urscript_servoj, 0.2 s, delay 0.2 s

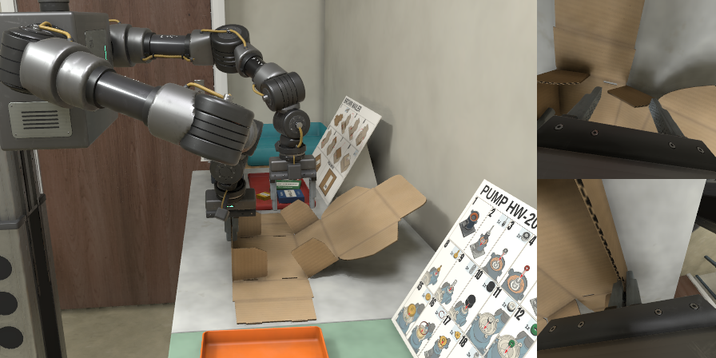R joints 73 30 -100 114 -58 -17 77, 417 -97 47, 0 34 -94, -100 1 0, 2. L joints 91 -9 -120 61 -64 14 73, 575 -6 85, 2 0 -100, 100 0 2, 83. Torso joints 782. Base. Camera 402 -1291 536, 8 96 -28, 100 -9 -2
servoj([1.2810, 0.5246, -1.7455, 1.9811, -1.0099, -0.2918, 1.3379]) # right
rq_move(249) # right
servoj([1.5883, -0.1615, -2.0872, 1.0644, -1.1087, 0.2394, 1.2812]) # left
rq_move(62) # left
set_torso([0.782])
set_base([0.000, 0.000, 0.0000])

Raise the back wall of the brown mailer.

servoj([1.2703, 0.5235, -1.7495, 1.9603, -0.9988, -0.2896, 1.3073]) # right
rq_move(255) # right
servoj([1.6017, -0.1071, -2.0140, 1.2609, -1.1515, 0.1626, 1.3911]) # left
rq_move(65) # left
set_torso([0.779])
set_base([0.000, 0.000, -0.0001])
